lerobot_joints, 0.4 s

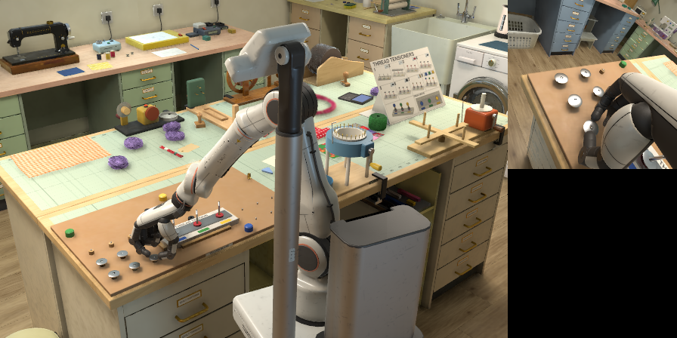R joints -27 10 130 66 22 -89, 459 317 23, -9 9 -99, 67 75 0, 11, tips 24 42 155, 25 87 156, 9 62 101, -14 57 90, -30 56 81. Torso joints 516. Base. Camera -973 645 1042, 81 -37 -45, -41 -91 0
{"j1.pos": -27.4, "j2.pos": 9.7, "j3.pos": 130.1, "j4.pos": 65.7, "j5.pos": 22.0, "j6.pos": -88.7, "grip.pos": 8, "thumb_x.pos": 24.4, "thumb_y.pos": 42.0, "thumb_z.pos": 154.6, "index_x.pos": 25.0, "index_y.pos": 86.9, "index_z.pos": 156.0, "middle_x.pos": 9.1, "middle_y.pos": 61.5, "middle_z.pos": 100.6, "ring_x.pos": -14.0, "ring_y.pos": 57.0, "ring_z.pos": 90.0, "little_x.pos": -30.0, "little_y.pos": 56.0, "little_z.pos": 80.9, "t1.pos": 515.5, "forward.pos": 0.0, "left.pos": 0.0, "turn_left.pos": 0.0}

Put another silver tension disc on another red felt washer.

{"j1.pos": -27.0, "j2.pos": 7.4, "j3.pos": 129.6, "j4.pos": 58.1, "j5.pos": 23.6, "j6.pos": -81.8, "grip.pos": 0, "thumb_x.pos": 25.4, "thumb_y.pos": 53.0, "thumb_z.pos": 150.5, "index_x.pos": 26.6, "index_y.pos": 77.9, "index_z.pos": 152.5, "middle_x.pos": 9.2, "middle_y.pos": 61.6, "middle_z.pos": 93.4, "ring_x.pos": -13.9, "ring_y.pos": 58.0, "ring_z.pos": 83.3, "little_x.pos": -29.8, "little_y.pos": 57.6, "little_z.pos": 75.5, "t1.pos": 515.6, "forward.pos": -0.1, "left.pos": 0.0, "turn_left.pos": 0.0}
